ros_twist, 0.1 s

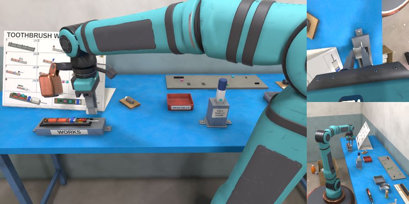R 325 375 80, 0 -1 -100, -100 -2 0, 21. Camera -250 168 460, 85 1 -53, 1 -100 0

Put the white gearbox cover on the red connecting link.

twist: {linear: {x: -0.023, y: 0.053, z: -0.038}, angular: {x: 0.00, y: 0.00, z: 0.00}}
gripper: {position: 0.000}
